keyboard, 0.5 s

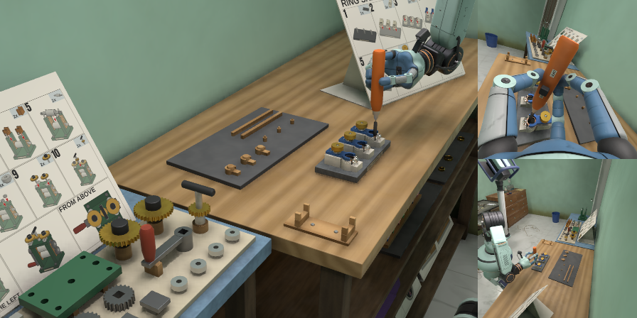R 277 420 1179, -78 1 -62, -62 12 78, 12, tips 0 -30 146, 6 3 143, -3 4 144. Base. Camera 584, -1 46 89, 100 2 0

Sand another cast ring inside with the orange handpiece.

> i1 l2 z14
